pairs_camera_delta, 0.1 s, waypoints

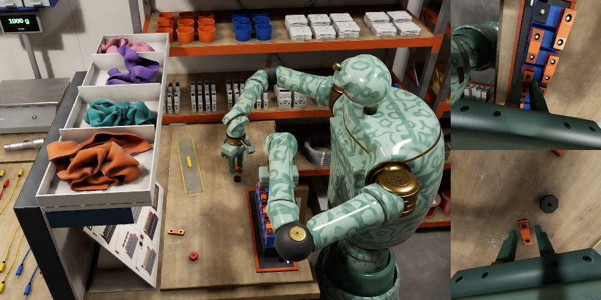R 40 64 1628, 2 79 61, -65 47 -59, 34. L 157 155 1336, 2 79 61, -100 4 -2, 15. Base. Camera 1077, -2 -79 -61

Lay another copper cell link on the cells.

R: position x=+0 y=+2 z=+2 rotation rx=+0.0 ry=+0.0 rz=+0.3 grip=-24 | L: position x=+1 y=+4 z=+3 rotation rx=-0.5 ry=-0.1 rz=-0.1 grip=-7 | base forward=+0 left=+0 turn_left=+0.1
